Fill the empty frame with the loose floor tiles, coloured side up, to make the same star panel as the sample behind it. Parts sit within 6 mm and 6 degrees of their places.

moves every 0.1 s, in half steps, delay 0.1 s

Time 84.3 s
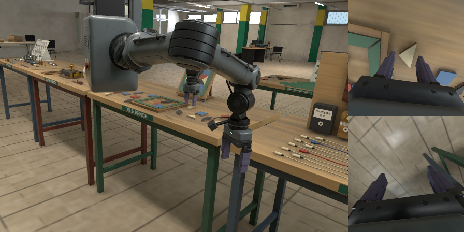C517 R557601453500600500463500593094e514503402 L532606661500600500575500434050e465507663

hold
hold
hold
L502508501
L502518501
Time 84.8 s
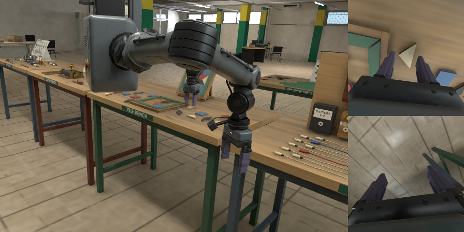C517 R557601453500600500463500593094e514503402 L532606661500600500575500434050e465507663

L500518500
L498514499
hold
L500504500
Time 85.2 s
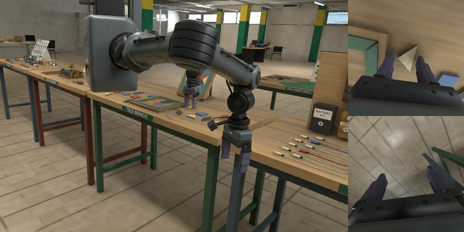C517 R557601453500600500463500593094e514503402 L532609661500600500575500434050e465509663

hold
hold
L500498500500500500460
L499498502500500500460
L500500500500500500460
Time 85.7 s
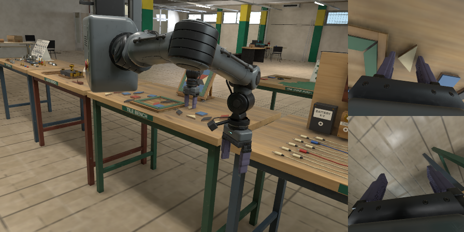C517 R557601453500600500463500593094e514503402 L532609661500600500575500434050e466509663

L500500500500500500460
L500500500500500500490
L500500500500500500490
L500496500500500500490
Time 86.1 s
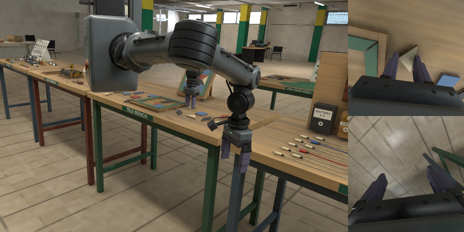C517 R557601453500600500463500593094e514503402 L532609661500600500575500434035e465509663

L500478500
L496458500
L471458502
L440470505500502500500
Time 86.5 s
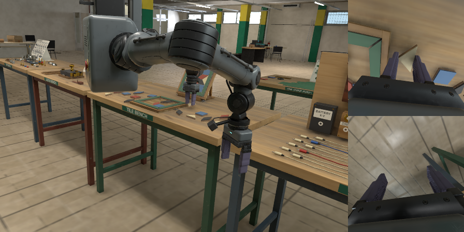C517 R558601453500600500463500593094e514503402 L531603661500600500575500434035e464507663

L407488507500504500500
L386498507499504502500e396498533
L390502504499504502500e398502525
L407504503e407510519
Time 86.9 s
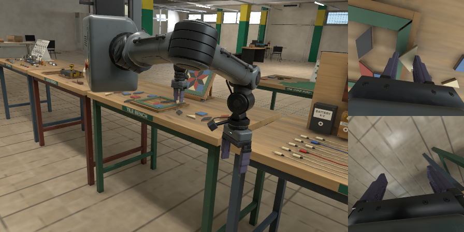C517 R557601453500600500463500593094e514503402 L510601662500600500573500432036e445505670

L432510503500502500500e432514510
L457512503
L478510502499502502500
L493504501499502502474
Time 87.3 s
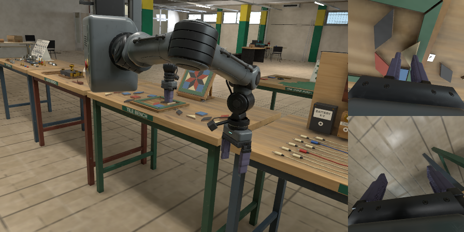C517 R557601453500600500463500593094e514503402 L497603663500600500572500431025e430508673

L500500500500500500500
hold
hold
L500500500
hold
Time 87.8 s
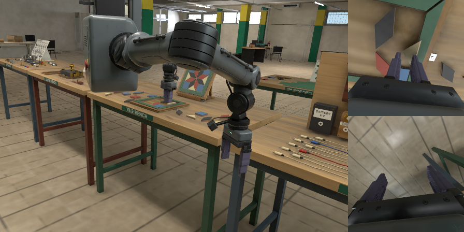C517 R557601453500600500463500593094e514503402 L497603663500600500572500430024e429508673

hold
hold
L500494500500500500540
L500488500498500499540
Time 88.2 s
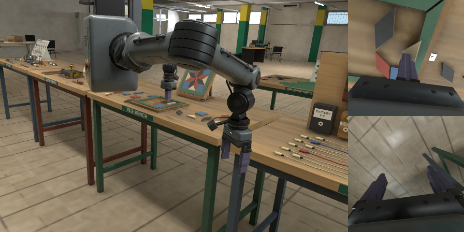C517 R557601453500600500463500593094e514503402 L497603663500600500572500430000e429508673

L502490501496500495540
L501496503490500490540
L503500504484500484540
L503500506481500480528
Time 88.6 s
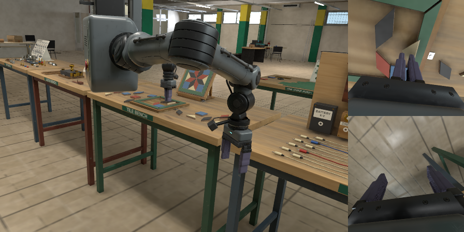C517 R558601453500600500463500593094e514503402 L497601663504600496572495431018e425509673

L504498505481500478500
L504498505481500478500
L503498504481500480500
L503498504484498484500
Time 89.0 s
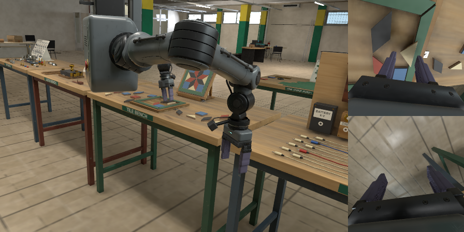C517 R557601453500600500463500593094e514503402 L498601664520596482569473433046e414513672

L503504504486498488500
L502510501491500492500
hold
hold
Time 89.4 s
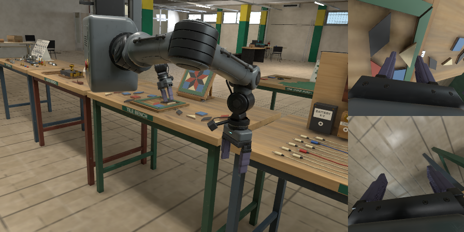C517 R557601453500600500463500593094e514503402 L498602665528592473566460437046e408515672

hold
L504508497498502499500
L507516495
L506518494
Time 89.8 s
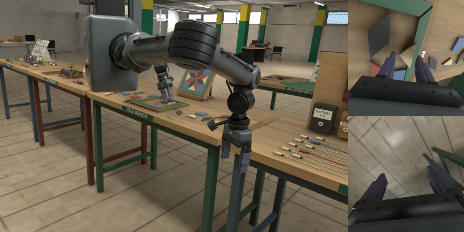C517 R557601453500600500463500593094e514503402 L499602665529591472566459437046e409515672

L505516496500502500500
hold
L503502499500500500500
hold
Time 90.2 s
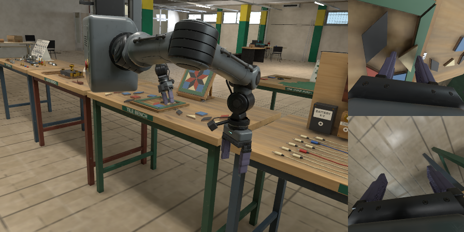C517 R557601453500600500463500593094e514503402 L500606663528591471565459436046e411515672

L500500500
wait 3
L499500502
hold
hold
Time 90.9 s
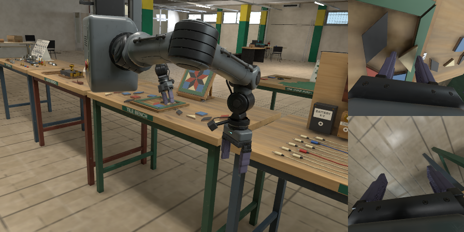C517 R557601453500600500463500593094e514503402 L500606664529591471565459436046e411515672

hold
L500500500500500500460
L500500500500500500460
L500500500500500500460
hold
L500500500500500500490
L500500500500500500490
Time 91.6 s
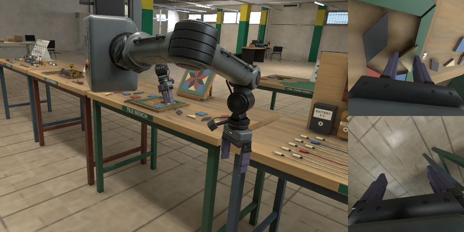C517 R557601453500600500463500593094e514503402 L499606664529591471565459436035e411515672

L500492500500500500490
L500476500
L498470499503500504500
L498478499507500508500
L497490498514500512500
